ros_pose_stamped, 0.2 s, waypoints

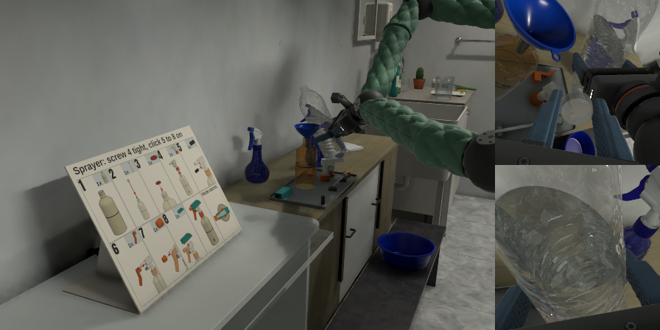R 856 49 168, 82 -32 -48, -9 -89 44, 85. L 752 192 219, 61 -64 -47, -40 -76 52, 32. Base. Camera 279 1684 535, 46 -84 -28, -88 -48 0
right_pose: {position: {x: 0.8558, y: 0.0490, z: 0.1678}, orientation: {x: 0.857, y: 0.065, z: 0.460, w: 0.225}}
right_gripper: {position: 0.0846}
left_pose: {position: {x: 0.7520, y: 0.1925, z: 0.2189}, orientation: {x: 0.854, y: -0.078, z: 0.388, w: 0.339}}
left_gripper: {position: 0.0321}
base: {forward: 0.0000, left: 0.0000, turn_left: 0.000}

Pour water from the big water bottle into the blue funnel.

right_pose: {position: {x: 0.8156, y: 0.0456, z: 0.1739}, orientation: {x: 0.860, y: 0.100, z: 0.412, w: 0.285}}
right_gripper: {position: 0.0750}
left_pose: {position: {x: 0.7264, y: 0.2080, z: 0.1636}, orientation: {x: 0.776, y: -0.223, z: 0.504, w: 0.307}}
left_gripper: {position: 0.0226}
base: {forward: -0.0001, left: 0.0001, turn_left: 0.001}
